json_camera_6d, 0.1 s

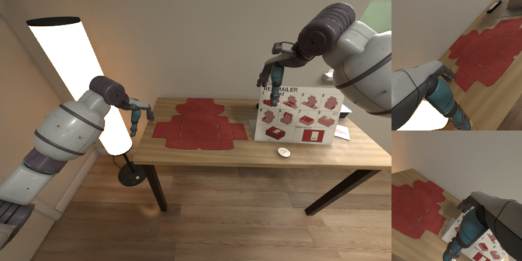R 281 -153 593, 0 73 69, -1 -69 73, 119, tips 21 -14 152, 30 130 154, 6 130 155. L -261 -27 742, -9 77 63, -36 57 -74, 119, tips 21 14 152, 30 -130 154, 6 -130 154. Base. Head 0 43. Camera 1412, 0 -73 -68
{"right": {"position": [0.281, -0.153, 0.593], "rotation": [-1.000, 0.002, -0.007, -0.007, -0.687, 0.727], "gripper": 0.119, "thumb": [0.021, -0.014, 0.152], "index": [0.030, 0.130, 0.154], "middle": [0.006, 0.130, 0.155]}, "left": {"position": [-0.261, -0.027, 0.742], "rotation": [0.931, 0.290, -0.223, -0.355, 0.571, -0.740], "gripper": 0.119, "thumb": [0.021, 0.014, 0.152], "index": [0.030, -0.130, 0.154], "middle": [0.006, -0.130, 0.154]}, "base": [0.000, 0.000, 0.000], "head": [0.000, 0.751]}

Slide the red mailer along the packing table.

{"right": {"position": [0.281, -0.153, 0.593], "rotation": [-1.000, 0.002, -0.008, -0.007, -0.686, 0.727], "gripper": 0.119, "thumb": [0.021, -0.014, 0.152], "index": [0.030, 0.130, 0.154], "middle": [0.006, 0.130, 0.155]}, "left": {"position": [-0.273, -0.030, 0.748], "rotation": [0.927, 0.290, -0.236, -0.363, 0.549, -0.753], "gripper": 0.119, "thumb": [0.021, 0.014, 0.152], "index": [0.030, -0.130, 0.154], "middle": [0.006, -0.130, 0.154]}, "base": [0.000, 0.000, 0.000], "head": [0.001, 0.752]}
